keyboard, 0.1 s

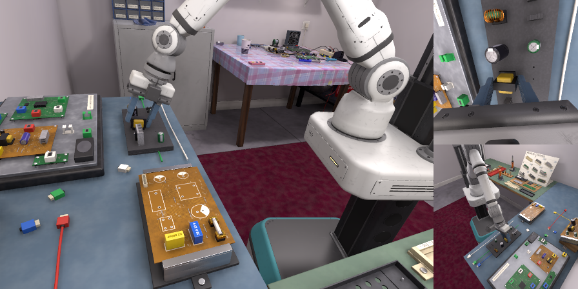R -186 320 644, -36 92 -13, 87 38 32, 44. Camera 358, 5 51 86, 100 -9 0

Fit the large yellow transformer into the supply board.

> r2 w1 z10
